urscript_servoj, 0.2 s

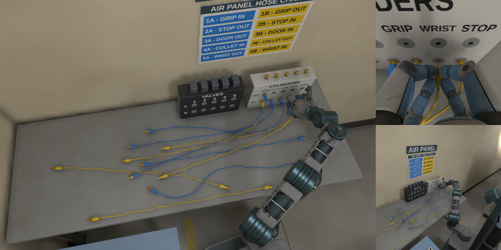R joints -7 69 37 63 -46 36 125, 677 -380 73, 72 -12 -68, -59 -62 -52, 14, tips 0 -16 158, 15 0 158, 0 17 158, -17 0 158. Torso joints 382. Base. Camera 176 332 1226, 43 -16 -89, -33 -94 1
servoj([-0.1258, 1.1964, 0.6413, 1.1055, -0.7990, 0.6356, 2.1891])
rq_move(233)
set_thumb([0.000, -0.016, 0.158])
set_index([0.015, 0.000, 0.158])
set_middle([0.000, 0.017, 0.158])
set_ring([-0.017, 0.000, 0.158])
set_torso([0.382])
set_base([0.000, 0.000, 0.0000])

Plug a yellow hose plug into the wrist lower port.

servoj([-0.1155, 1.1712, 0.6509, 1.0892, -0.7892, 0.6384, 2.1973])
rq_move(254)
set_middle([0.000, -0.008, 0.143])
set_ring([0.008, 0.000, 0.144])
set_base([0.000, 0.000, 0.0003])
